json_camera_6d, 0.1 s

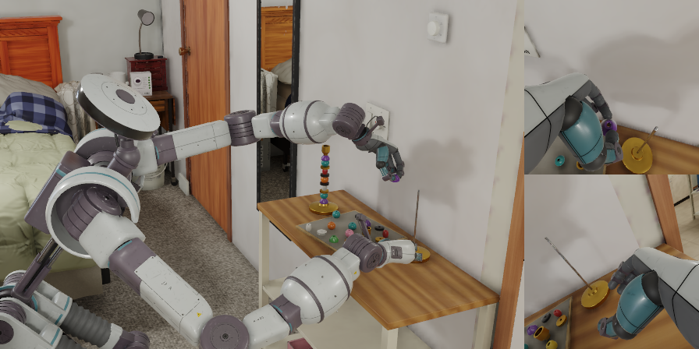R 389 229 1970, 5 18 98, 100 3 -5, 59, tips 22 19 153, 30 98 155, 6 98 154. L 423 18 2102, 33 94 -6, -58 16 -80, 12, tips 25 -35 134, 27 -79 135, 9 -55 82. Base. Camera 1787, 0 -94 -34
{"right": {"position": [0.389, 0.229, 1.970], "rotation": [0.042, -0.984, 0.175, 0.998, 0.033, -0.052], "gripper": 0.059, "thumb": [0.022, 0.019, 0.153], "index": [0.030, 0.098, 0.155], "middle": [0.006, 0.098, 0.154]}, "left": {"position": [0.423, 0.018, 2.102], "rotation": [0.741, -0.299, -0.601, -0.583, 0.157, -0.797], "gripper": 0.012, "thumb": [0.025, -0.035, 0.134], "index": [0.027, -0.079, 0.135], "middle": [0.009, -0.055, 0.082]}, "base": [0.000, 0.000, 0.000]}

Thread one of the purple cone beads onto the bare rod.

{"right": {"position": [0.389, 0.228, 1.969], "rotation": [0.041, -0.984, 0.175, 0.998, 0.032, -0.052], "gripper": 0.059, "thumb": [0.022, 0.019, 0.153], "index": [0.030, 0.097, 0.155], "middle": [0.006, 0.098, 0.155]}, "left": {"position": [0.457, 0.006, 2.068], "rotation": [0.740, -0.309, -0.598, -0.577, 0.164, -0.800], "gripper": 0.000, "thumb": [0.025, -0.038, 0.132], "index": [0.027, -0.076, 0.134], "middle": [0.009, -0.055, 0.083]}, "base": [0.000, 0.000, 0.000]}
